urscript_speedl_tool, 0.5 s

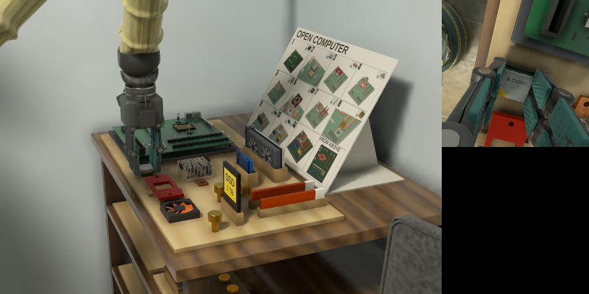R -171 505 1278, 0 100 0, 93 0 37, 32. Camera 544, 0 35 94, 100 1 0

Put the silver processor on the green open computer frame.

speedl(in_tool([0.105, 0.079, -0.116, -0.01, -0.01, 0.80]), a=5)
rq_move(204)
